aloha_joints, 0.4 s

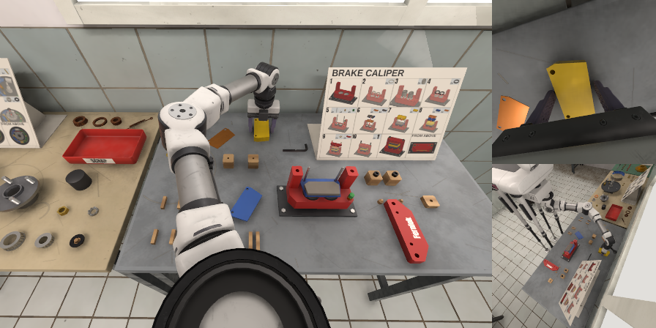R joints -23 90 100 64 86 81 -36, 877 -97 17, 0 1 -100, -9 -100 -1, 74. Torso joints 670. Base. Head -3 52. Camera 245 -4 605, 62 -3 -79, -5 -100 0
[-0.398, 1.574, 1.751, 1.120, 1.497, 1.416, -0.629, 0.67, 0.670, 0.000, 0.000, 0.000, -0.051, 0.906]

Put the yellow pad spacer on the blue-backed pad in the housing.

[-0.398, 1.574, 1.751, 1.121, 1.496, 1.416, -0.629, 0.43, 0.670, 0.000, 0.000, 0.000, -0.051, 0.906]
